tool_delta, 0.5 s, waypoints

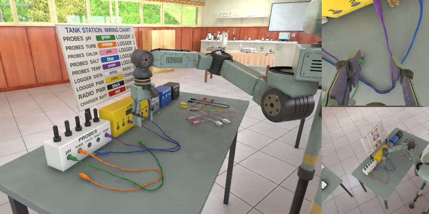R -72 348 825, 0 100 1, 74 0 67, 55. Base. Camera 436, 0 34 94, 100 0 0

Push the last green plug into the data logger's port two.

R453457510500499520501
